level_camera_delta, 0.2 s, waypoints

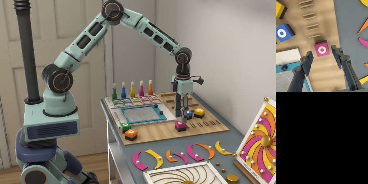R 194 668 1389, 0 100 0, 31 0 -95, 56. Base. Camera 747, 0 37 93, 100 0 0

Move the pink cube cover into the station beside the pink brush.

R500521500500500500500 B500500500
